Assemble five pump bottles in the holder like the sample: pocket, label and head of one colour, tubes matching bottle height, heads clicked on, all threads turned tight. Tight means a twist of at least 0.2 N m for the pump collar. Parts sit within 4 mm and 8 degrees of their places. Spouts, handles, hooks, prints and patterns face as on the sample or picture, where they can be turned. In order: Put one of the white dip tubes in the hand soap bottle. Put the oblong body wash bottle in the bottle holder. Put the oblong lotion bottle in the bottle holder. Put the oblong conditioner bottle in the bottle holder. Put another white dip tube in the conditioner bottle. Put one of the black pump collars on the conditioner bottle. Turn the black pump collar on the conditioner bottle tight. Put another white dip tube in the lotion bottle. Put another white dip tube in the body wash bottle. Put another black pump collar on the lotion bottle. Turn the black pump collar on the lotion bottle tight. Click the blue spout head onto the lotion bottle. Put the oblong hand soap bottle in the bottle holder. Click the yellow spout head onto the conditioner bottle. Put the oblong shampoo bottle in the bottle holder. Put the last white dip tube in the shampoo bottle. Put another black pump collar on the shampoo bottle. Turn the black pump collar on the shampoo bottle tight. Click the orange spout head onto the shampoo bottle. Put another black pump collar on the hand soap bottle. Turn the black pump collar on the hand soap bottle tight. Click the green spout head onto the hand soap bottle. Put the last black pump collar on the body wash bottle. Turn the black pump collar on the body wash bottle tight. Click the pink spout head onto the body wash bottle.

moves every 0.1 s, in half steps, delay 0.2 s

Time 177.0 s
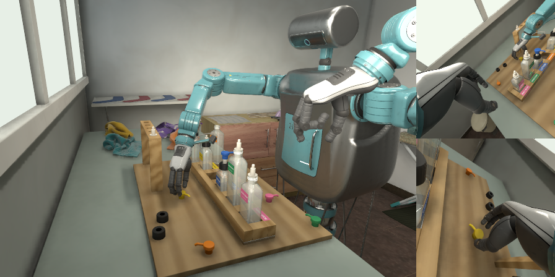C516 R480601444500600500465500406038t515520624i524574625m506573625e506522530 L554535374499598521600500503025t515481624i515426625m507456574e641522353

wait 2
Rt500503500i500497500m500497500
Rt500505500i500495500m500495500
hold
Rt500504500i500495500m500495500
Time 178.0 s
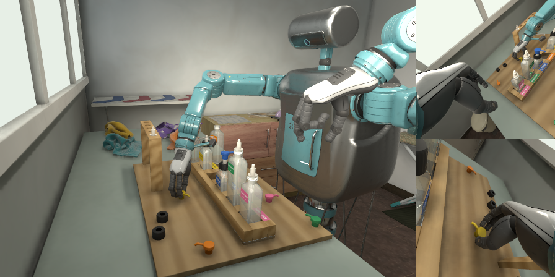C516 R480603444500600500465500406025t515526624i524566625m506565625e506524529 L554535374499598521600500503025t515481624i515426625m507456574e641522353

Rt500499500i500497500m500495500
Rt500506499i500497499m500498499
Rt501513496i499495498m500496497
Rt502520494i499493497m500494496
hold
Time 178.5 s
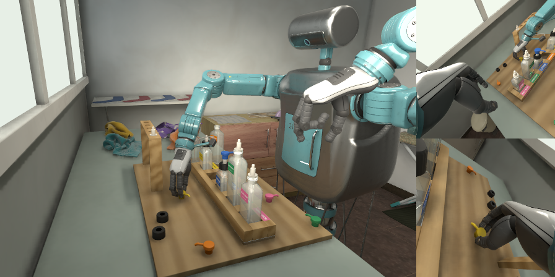C516 R480603444500600500465500406021t515526624i524562625m506561626e506524529 L554535374499598521600500503025t515481624i515426625m507456574e641522353

R500488500i499491497m500491497
R501474504498498499500
R507454517498490499500e498474529
R515444535500480500500e498472548
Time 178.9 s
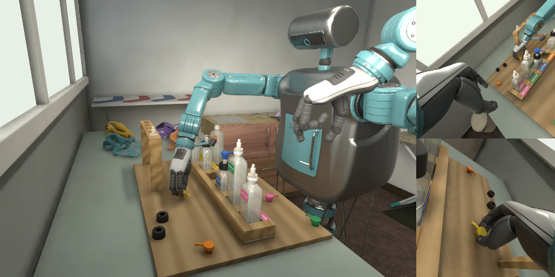C516 R480602444500600500466500406018t515529624i524562625m506562625e506523530 L554535374499598521600500503025t515481624i515426625m507456574e641522353

R523438550500472500500e500478568
R525440557500466500500e502486573
R526442560501464498500
R526442560501462498500
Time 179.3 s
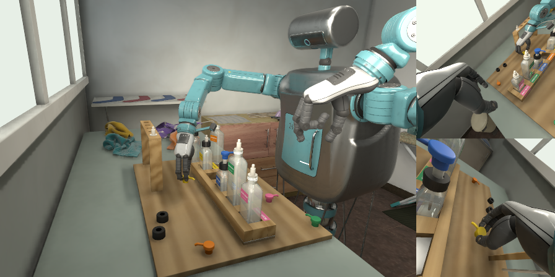C516 R484590452500600499480499402018t515529624i525562625m507562625e505518539 L554535374499598521600500503025t515481624i515426625m507456574e641523353

R528442560501462498500
R528444560500464500500
R528444560500464500500
R525442562503464499500
